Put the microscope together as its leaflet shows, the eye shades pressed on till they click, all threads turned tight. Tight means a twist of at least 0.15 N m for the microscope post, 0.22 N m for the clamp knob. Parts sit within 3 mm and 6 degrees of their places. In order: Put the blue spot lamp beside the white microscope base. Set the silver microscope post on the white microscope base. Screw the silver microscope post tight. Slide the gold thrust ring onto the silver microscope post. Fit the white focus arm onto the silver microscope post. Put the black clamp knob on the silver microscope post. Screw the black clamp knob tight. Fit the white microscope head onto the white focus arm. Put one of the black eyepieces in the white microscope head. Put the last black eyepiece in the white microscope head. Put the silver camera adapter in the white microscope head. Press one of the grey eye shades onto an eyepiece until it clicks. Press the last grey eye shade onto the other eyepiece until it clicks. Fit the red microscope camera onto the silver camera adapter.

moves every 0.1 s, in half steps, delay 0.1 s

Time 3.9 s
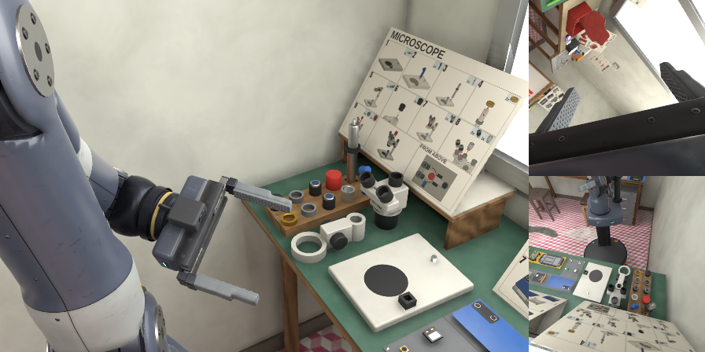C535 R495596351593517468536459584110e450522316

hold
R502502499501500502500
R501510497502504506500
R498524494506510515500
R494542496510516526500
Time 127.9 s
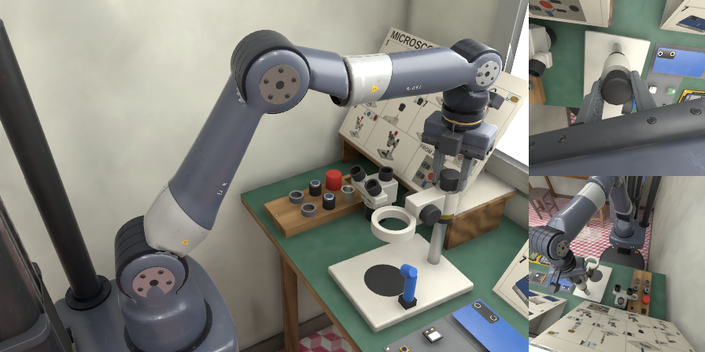C535 R576633430500600501576500434036e495563405

R498500501500536500500
R498500501502546499500
R498500501502574499500
R498500501500586500500
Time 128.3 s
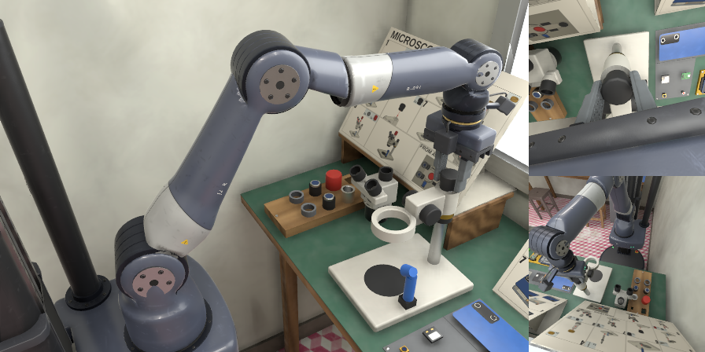C535 R576633430501600501552500415036e495563405

R498500501500566500500
R498500501500544500500
R498500501500536500500
R498500501502536499500
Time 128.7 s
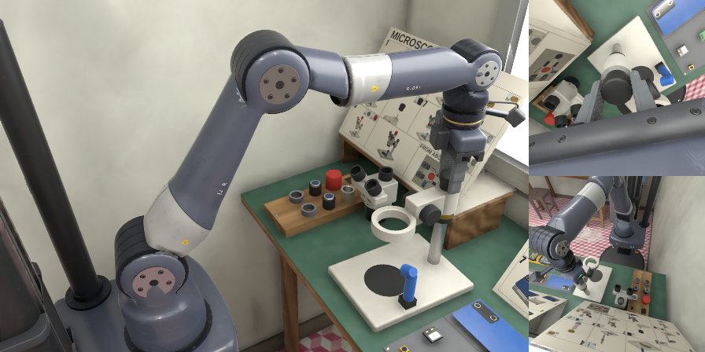C535 R576633430501600501505500400036e495563405

R498500501500536500500
R498500501500546500500
R498500501502574499500
R498500501502596499500
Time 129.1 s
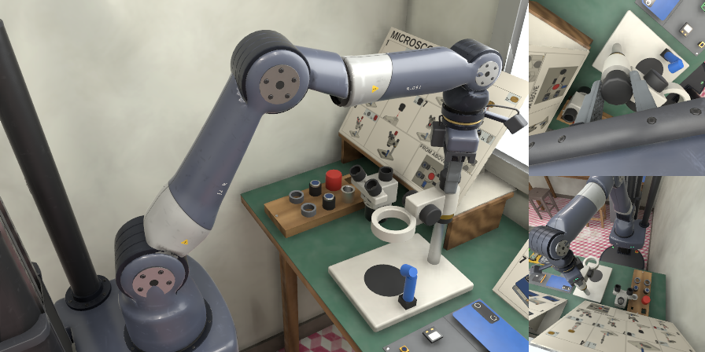C535 R576633430501600501474501403036e495563405

R498500501501604502500
R498500501502606499500
R498500501502606499500
R498500501500606500500
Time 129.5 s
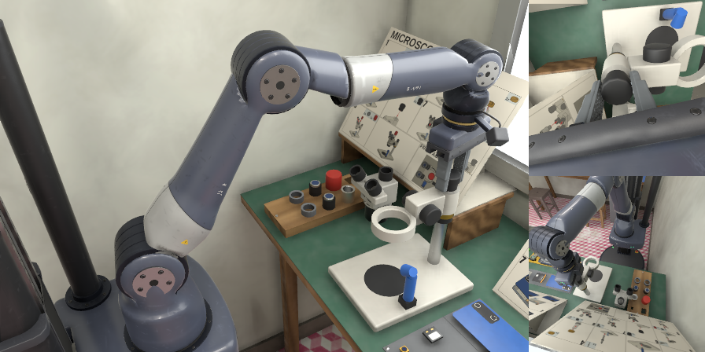C535 R576633429501600501415501448036e495563405

R498500501502606499500
R498500501502608499500
R498500501500608500500
R498500501500608500500
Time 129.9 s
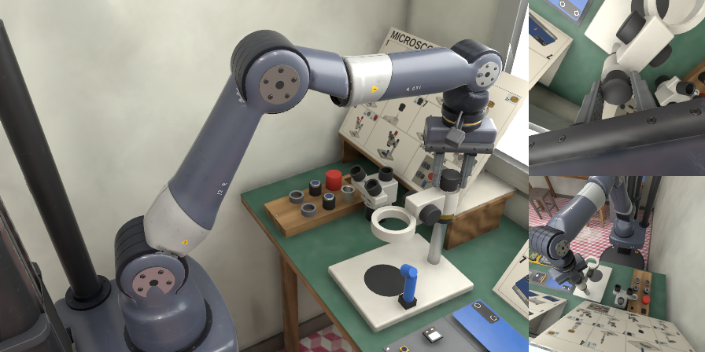C535 R576633429500600501403500525036e495563405

R498500501500606500500
R498500501500590500500
R498500501500548500500
hold
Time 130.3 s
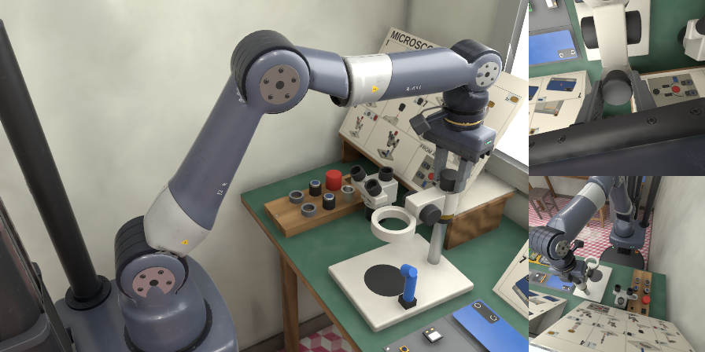C535 R576633429500600501447500585036e495563405

hold
R498500501502500499510
hold
hold
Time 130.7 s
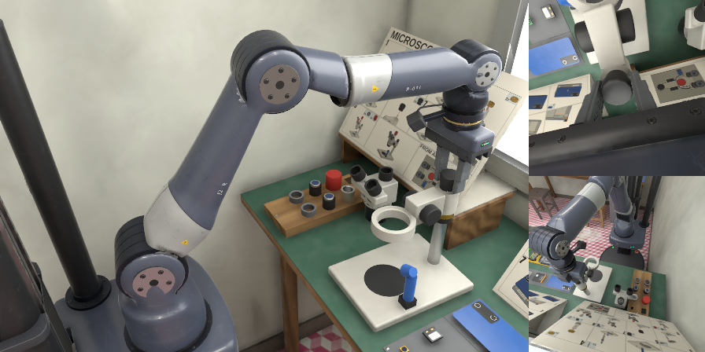C535 R576633430500600501453499588040e495563405

hold
R499498498500496500500
R499498498500464500500
R499498498500422500500
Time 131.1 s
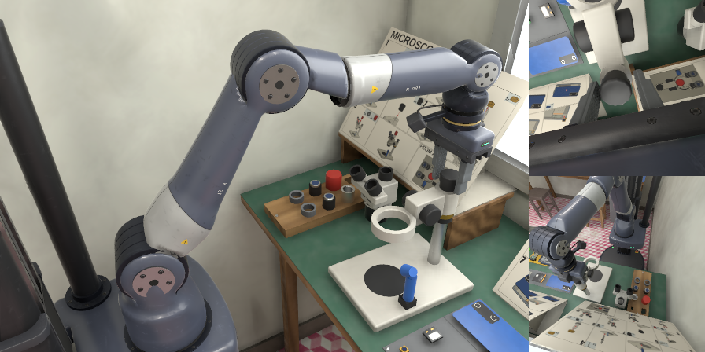C535 R576633430500600501449499586046e495563405

R499498498500398500500
R499498498499392498500
R497498499499392498500
R497498499500394500500
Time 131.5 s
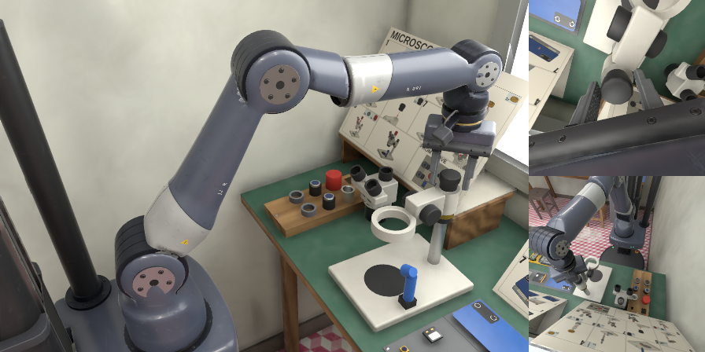C535 R576633430501600501404500528046e495563405

R497500499500394500500
R499500498500394500500
R500498500500394500500
R500498500500392500500
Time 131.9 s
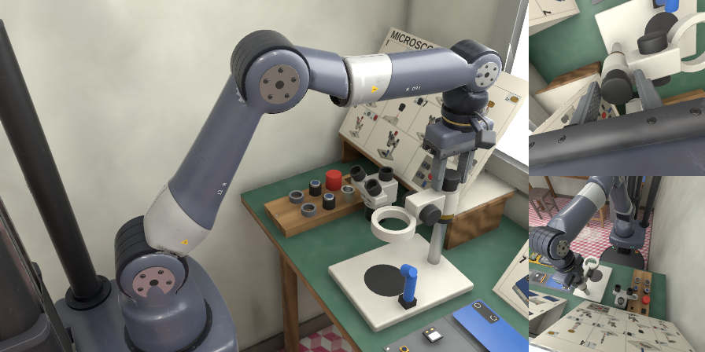C535 R576633430500600501419501442046e495563405

R497498499500392500500
R497498499500394500500
R497498499500394500500
R499500498500394500500
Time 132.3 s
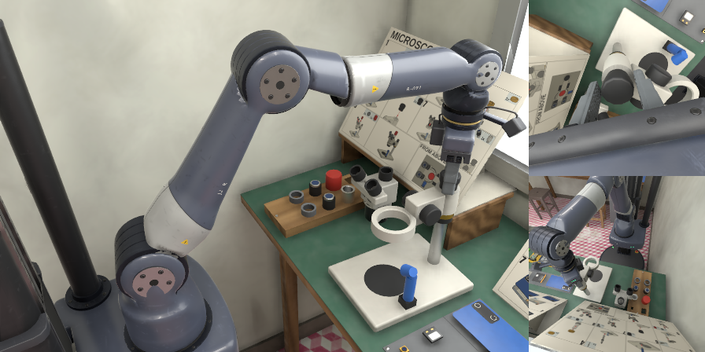C535 R576633430500600501476501403046e495563405

R499500498500392500500
R499498498500394500500
R497498499500392500500
R497498499500392500500
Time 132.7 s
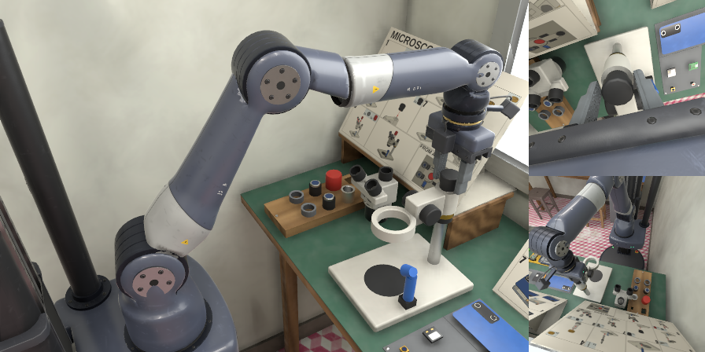C535 R576633430500600501553501415046e496563405

R497498499499394498500
R499498498501394497500
R499498498500394500500
R499500498500394500500
